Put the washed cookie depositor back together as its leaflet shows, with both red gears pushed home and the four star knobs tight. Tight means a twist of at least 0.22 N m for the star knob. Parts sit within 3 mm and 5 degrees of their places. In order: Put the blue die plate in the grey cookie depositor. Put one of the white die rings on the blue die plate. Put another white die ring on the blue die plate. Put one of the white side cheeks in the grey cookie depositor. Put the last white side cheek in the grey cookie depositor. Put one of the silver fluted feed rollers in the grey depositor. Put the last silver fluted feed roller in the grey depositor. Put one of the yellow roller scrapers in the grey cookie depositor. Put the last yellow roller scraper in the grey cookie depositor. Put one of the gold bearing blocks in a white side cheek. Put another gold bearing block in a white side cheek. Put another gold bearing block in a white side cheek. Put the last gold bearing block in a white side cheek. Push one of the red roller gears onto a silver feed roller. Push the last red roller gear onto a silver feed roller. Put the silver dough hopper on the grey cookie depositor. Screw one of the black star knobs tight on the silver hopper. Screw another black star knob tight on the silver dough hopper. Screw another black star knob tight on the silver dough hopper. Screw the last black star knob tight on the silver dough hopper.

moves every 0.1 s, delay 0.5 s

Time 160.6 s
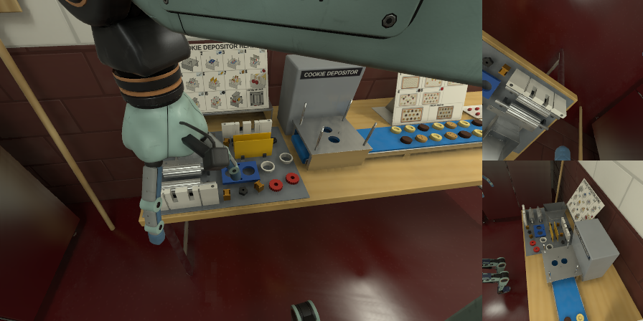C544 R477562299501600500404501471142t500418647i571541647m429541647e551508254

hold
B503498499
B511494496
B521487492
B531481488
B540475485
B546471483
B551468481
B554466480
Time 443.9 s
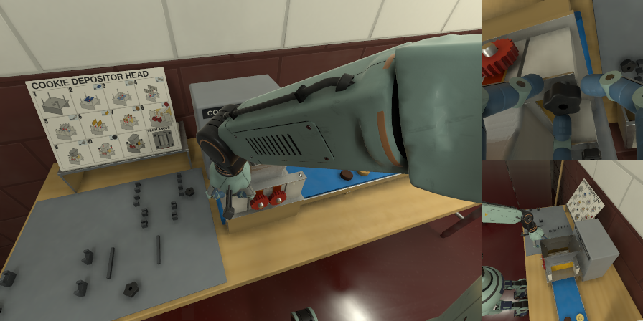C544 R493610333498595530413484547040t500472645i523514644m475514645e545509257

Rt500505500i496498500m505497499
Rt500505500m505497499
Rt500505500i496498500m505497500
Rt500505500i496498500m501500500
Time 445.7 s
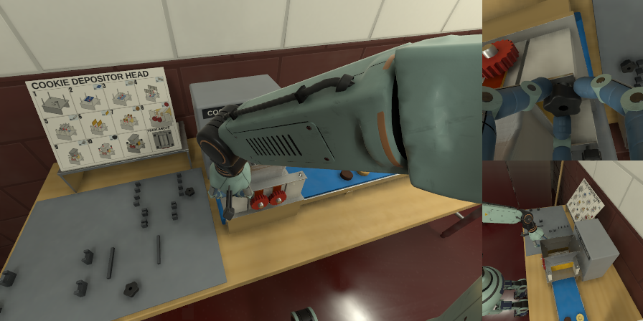C544 R493610333499595530414484548028t500481646i517510646m476513646e545509257

R498500501500522499500t500521489i474486483m527484484
R499500501500519499500m528484484
R499500501499515499500t500522488i473486482m529484483
R499500501499511499500t500524487i471485481m530483482
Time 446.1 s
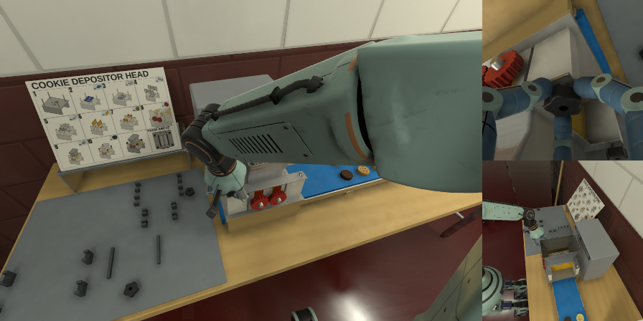C544 R493610333509595529430486570028t500481646i517510646m476514646e542510261

R500500501500508499500t500525486i470484479m532482480
R500500500500505499500t500525485i469484478m533482479
hold
hold
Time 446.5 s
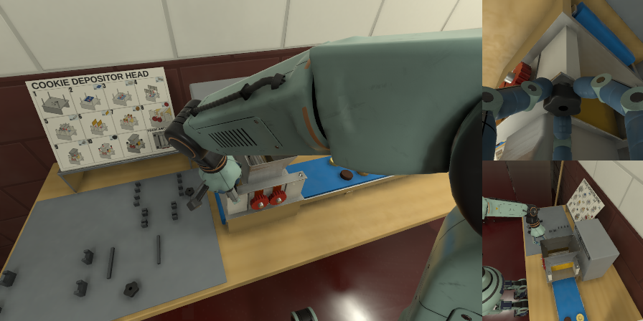C544 R492610333520595524455487588028t500481646i517510645m476514646e537512266

R502503498503477500500t500519490i476487485m526486486
R503507495505457500500t500507497i491495496m509495496
R501510492504468500500t500499500i501500500m500501500
R499512490501488500500t500496501i504499501m500502500
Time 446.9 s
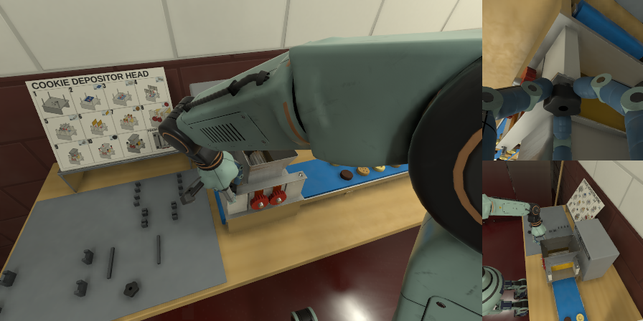C544 R492610333523595520467488594028t500482646i517510645m476514646e535512268

R498510488t500492501i506500501m500501500
R500503486t500480501i517508501m493507499
R503501484t500480501i517509501m493507498
R505501484i514508501m496504498
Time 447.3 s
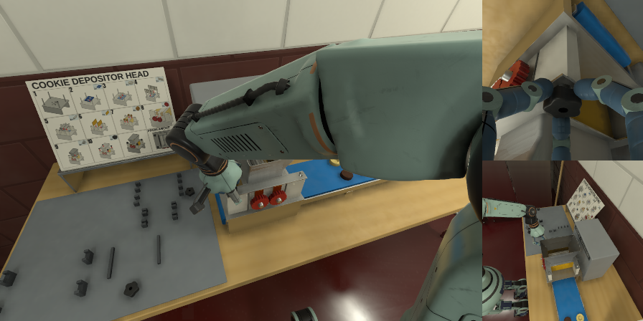C544 R492610333515594530440485578028t500482645i516512645m474513646e540510263

R503500484t500493500m500500498
R499500485m504498499
R492500487i502501500m508496499
R488500490m512496500
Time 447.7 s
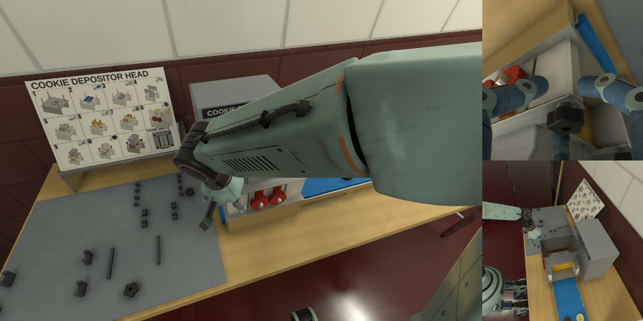C544 R492613329512594532432484571048t500474646i522513646m461522648e542510260

R485499494m517496500
R483499499m521496500
R483499505m527498500
R485498508m532501500
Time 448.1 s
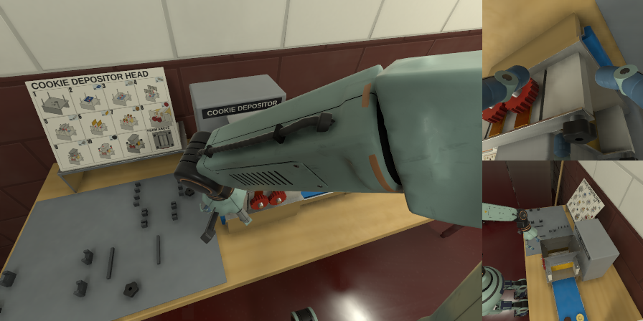C544 R493614323512594532432484572078t500459647i535521647m449528646e545509258

R487494506m536506500
R488490502m537511499
R489486500m538515498
R490484499m539517497
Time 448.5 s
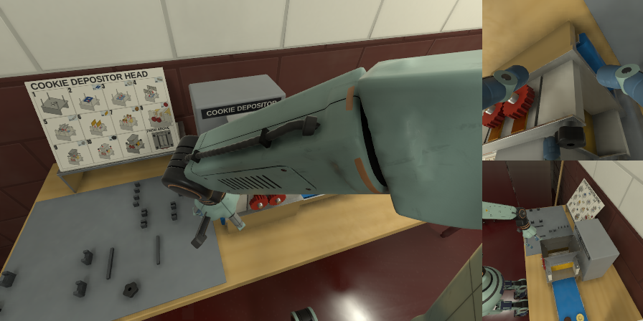C544 R489614321512594531433484573082t500458646i536521647m439518645e542509259

R492491500m537520497
Rm508509499
Rm489499503
Rm486499504
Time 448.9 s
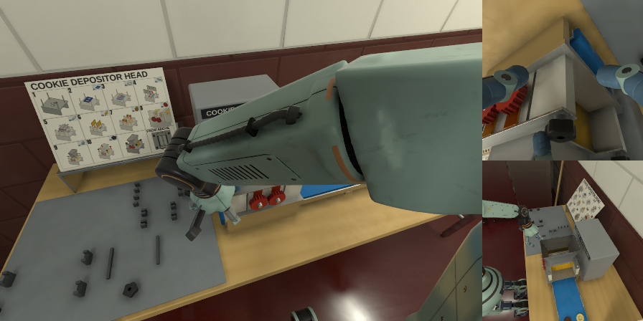C544 R487612323512594531434484574078t500458646i536521647m443506645e540510260

R501499502t500505500i496497500m496492503
R509499512m500494501
R518499521500498500500t500505500i495497500
R519499522498489501500t500505500i495497500m502498500
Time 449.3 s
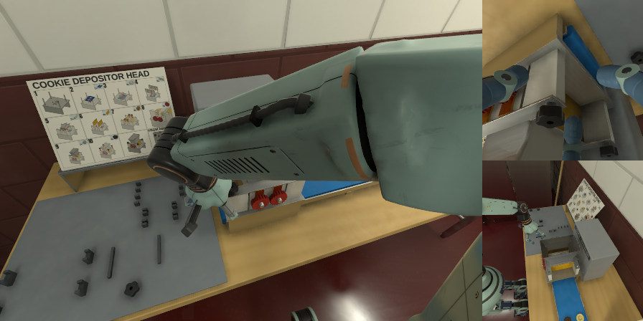C544 R486608324512594532432484572061t500458646i536521647m480525642e543509260

R513500517497479502500t500503499i496498499m504498499
R507505509499479502500t500512497i485492495m516491495
R503508503500484501500t500504499i494497498m505497498
R501505500500491500500t500510498i487493496m511493496
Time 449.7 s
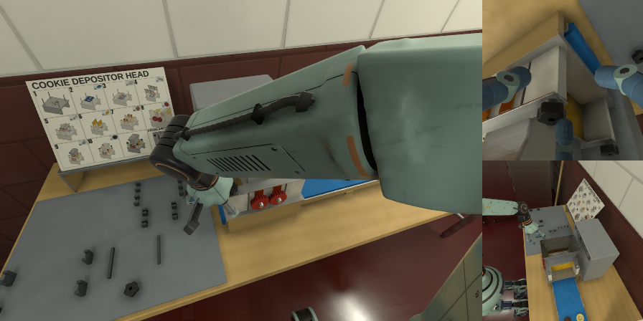C544 R487608326512594532432484571060t500462647i534520647m469519647e543509260

Rt500495502i506503503m494504503
Ri507504503m494505503
Ri509505503m493506503
Rm496503501
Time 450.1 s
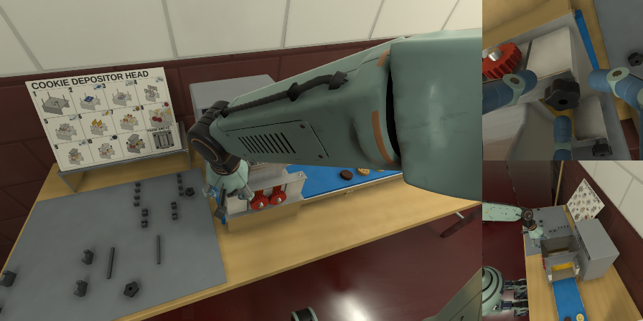C544 R493608333502595530417484554046t500468645i527516646m474515645e545509258

Rm500499500
R500500500t500505500i496497500m505496499
hold
Rt500505500i495497500m505497500
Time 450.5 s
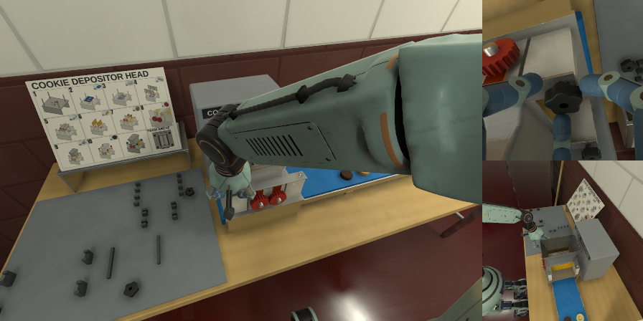C544 R493609333499595531413484547044t500470646i525514646m473515646e546509257

Rt500505500i495498500m501500500
Rt500505500i495498500
Rt500505500i495497500
Rt500505500i495497500
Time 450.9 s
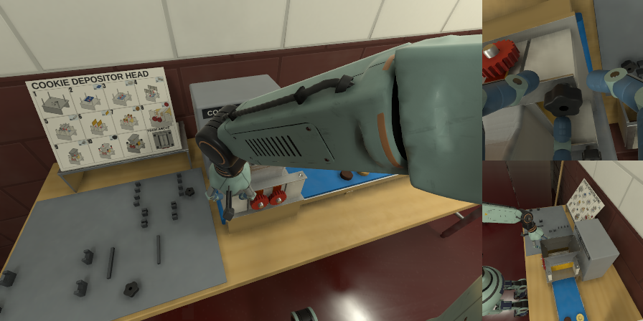C544 R493610333499595530413484547046t500470647i527515647m472516647e545509257

Rt500505500i495497500
Rt500505500i499499500
Rt500501500i498499499m502499499
Rt500510495i485491492m515491494
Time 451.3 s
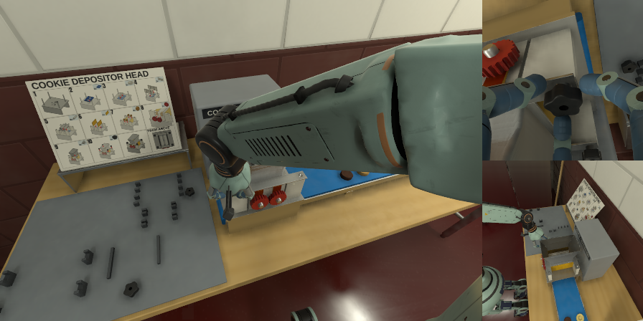C544 R493610333499595530413484547037t500476647i521513647m473515647e545509257

Rt500519489i474485483m527485486
Rm526485487
Ri476486485
R500499500500504500500t500517491
R499500500500512500500
R498500500501518499500
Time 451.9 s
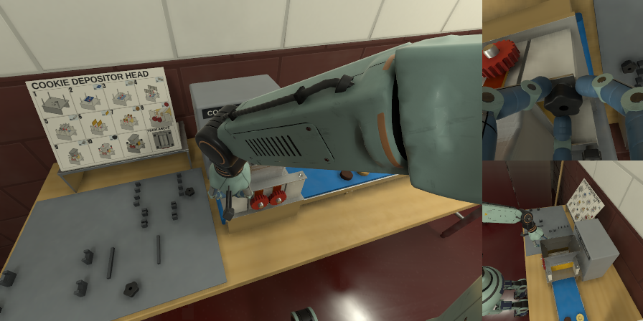C544 R493610333499595530413484547031t500481647i518511647m474515646e545509257

R498500500501521498500t500520489i472486482m526482485
R498500500500523498500t500522487i469486479m528480482
R498500500500524498500t500525486i466485477m530478480
R498500500500523498500i465486477m530477480
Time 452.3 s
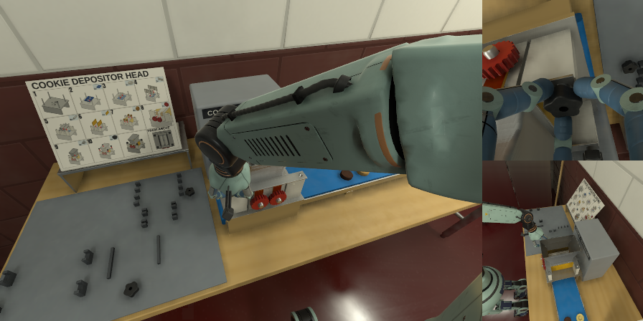C544 R493610333500595530414485549028t500482645i517510646m475515646e545509258

R498500500500521499500m529477480
R498500500500518499500t500525485i465489477
R499500500500513499500
R499500500500509499500i464490478m528475480
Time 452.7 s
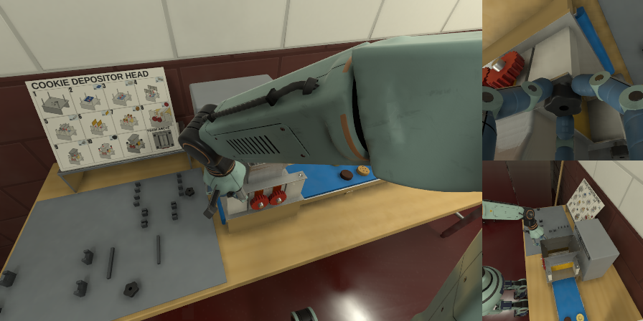C544 R493610333511595529432486572028t500482646i518507646m477516646e541510261

R499500500500507499500
R499500500500505499500
Ri464492478m527473479
R500500500
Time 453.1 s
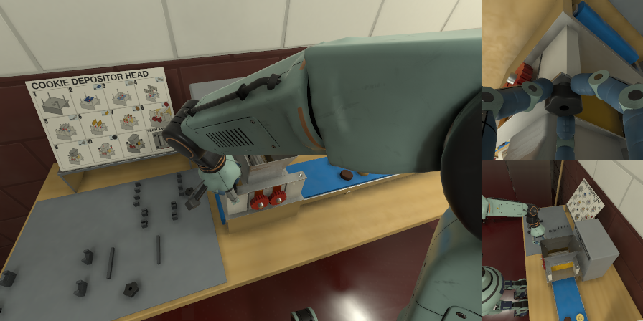C544 R492610333521595523457487590027t500482646i519506645m478517646e536512266

hold
Rt501525485i463493478m526472479
Rt500513494i481493491m516487492
Rt500501500i500499500m501500500
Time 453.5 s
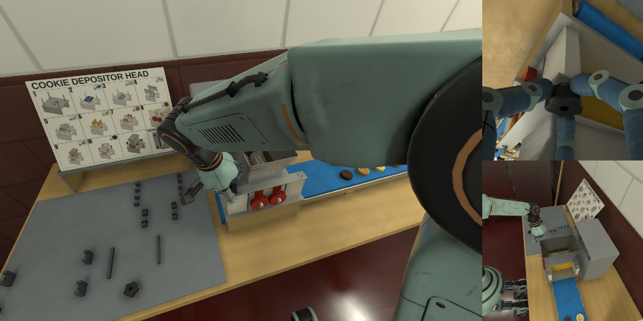C544 R492610333524595520466488593027t500482646i519506645m478517646e535512268

Rt500498500i502501500m499501500
Rt500496500i503502500m497502500
Rt500488500i508507501m491503500
Rt500486500i509510501m490502500
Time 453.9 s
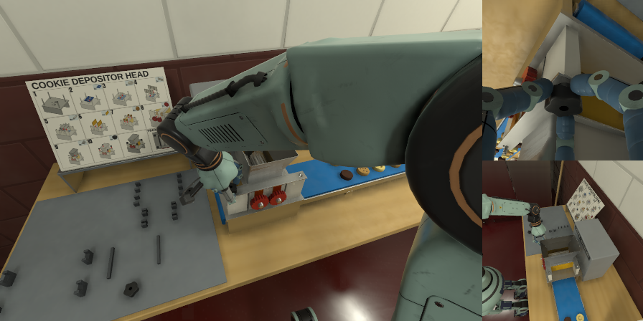C544 R492610333524595520467488594027t500482646i518506645m478516646e535513268

Rt500491500i507508501m493500500
Rt500497500i503505500m500497500
R500500500500494501500m504497500
R501500500501482502500m504497500
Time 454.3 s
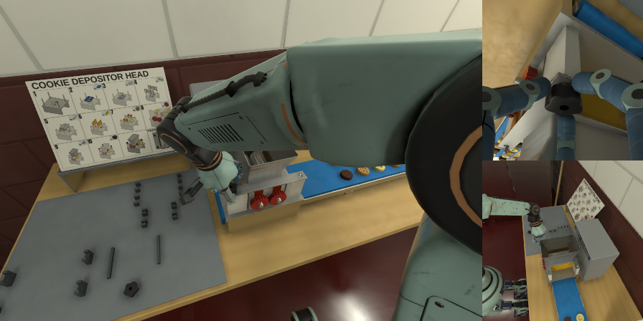C544 R492610333524595521467488594033t500479646i521507645m476519646e535513268

R503500499501473503500
R503499499501468502500
R503499499501466502500
R503500500501465503500
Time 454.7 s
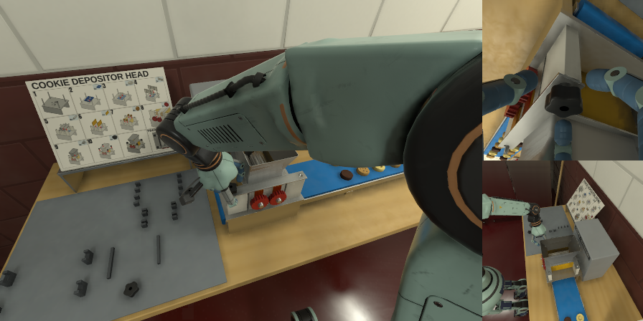C544 R492610333525595521467488594053t500467646i529516646m467519647e535513268

R503500500500473502500
R501499500500487501500
hold
R500500500
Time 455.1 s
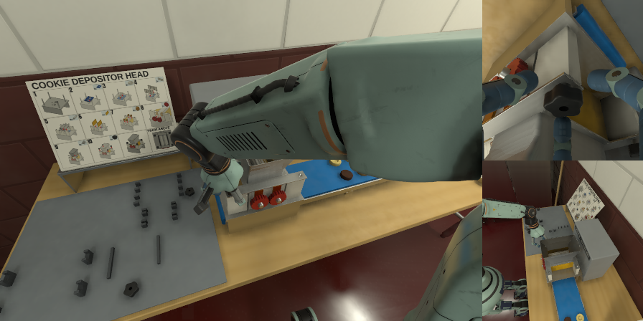C544 R492610333513595528437486576050t500467646i529516646m471516646e540510262

R500500500500500500500
R500500500
Rt500504500i496498500m504498500
hold
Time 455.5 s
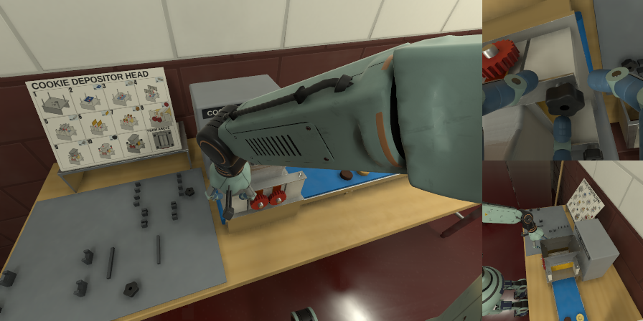C544 R493610333498595531414483547050t500467646i529516646m471516646e545509257

Rt500504500m504498500
Rt500504500i496498500m504498500
Rt500504500i496498500m504498500
Rt500504500m500500499
Rt500504500i496498500m499500499
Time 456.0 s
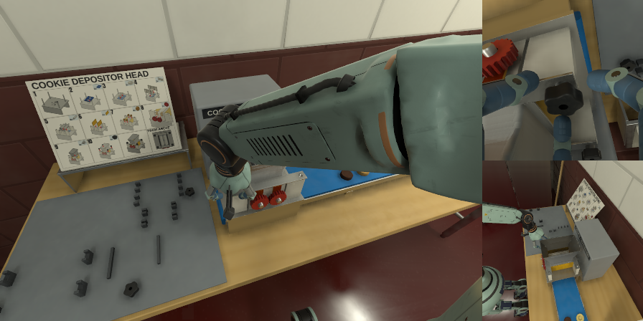C544 R493610333498595531413483547047t500469646i528516646m473516647e546509257

Rt500504500i496498500
Rt500504500
Rt500504500i496498500m500501500
Rt500499500i496498500
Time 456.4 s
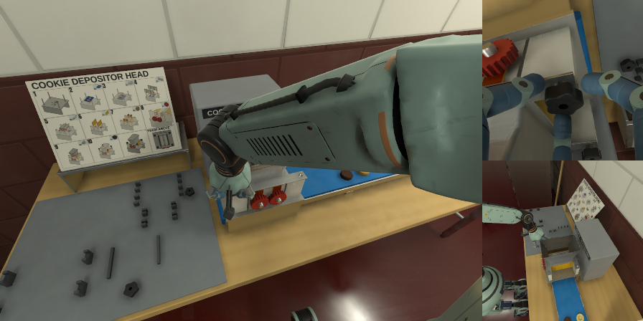C544 R493610333498595531413483547038t500474646i523513646m476514647e546509257

Rt500505498i494496497m507496498
Rt500515492i481489489m520488491
Rt500520490i477486485m524486488
R500500500500504500500t500518491
R499500500500512499500
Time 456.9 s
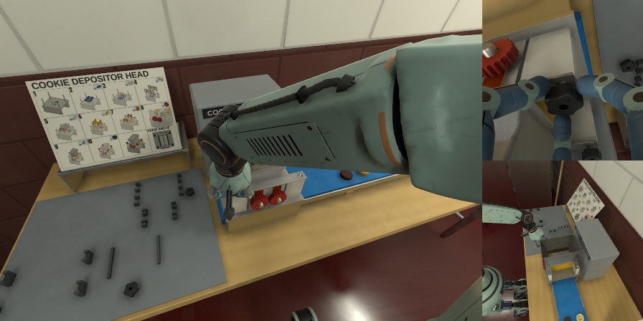C544 R493610333498595531413483547033t500479647i519511647m474515646e545509257

R498500500500518498500i478488487
R498500500500522498500t500520490i474487484m524484486
R498500500500523499500t500523488i470488481m526481484
R497500500499524499500t500525485i467488478m527478481
R498500501499523498500i467490479m526476481
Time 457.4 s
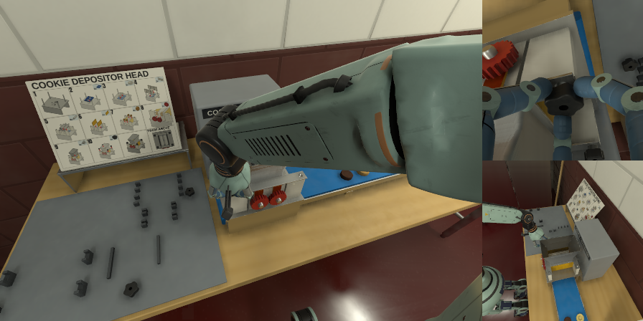C544 R493610333500595530416483551028t500481645i518509645m477514646e545509258

R499500501500521498500t500524486i468493481m526473480
R499500501500518499500i468496482m524471480
R499500501500513500500i467499483m522469480
R499500501500510500500i467501483m521467480
